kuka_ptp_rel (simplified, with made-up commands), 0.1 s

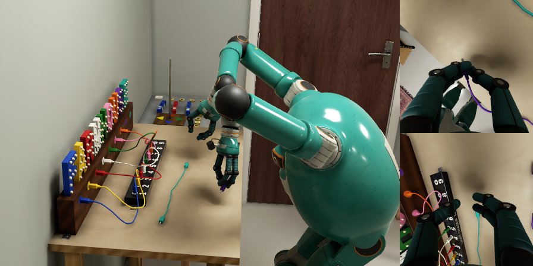R joints 138 65 -94 130 84 -88 -77, 467 -148 960, 44 -20 -87, -87 12 -47, 22, tips 0 -20 146, 12 19 147, -12 19 147. L joints 147 60 -105 135 -72 84 44, 349 163 923, 7 34 -94, 62 -75 -22, 0, tips 0 9 145, 12 1 143, -12 -13 148. Torso joints 385. Base. Camera 307 1719 1744, 7 -92 -39, -100 -9 3

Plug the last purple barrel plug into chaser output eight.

R: PTP_REL {A1 0.51, A2 -1.67, A3 -0.14, A4 -0.49, A5 2.56, A6 -2.11, A7 -1.66}
R: GRIP(21.8)
L: PTP_REL {A1 -0.36, A2 1.33, A3 0.87, A4 -0.13, A5 0.15, A6 -0.70, A7 -3.04}
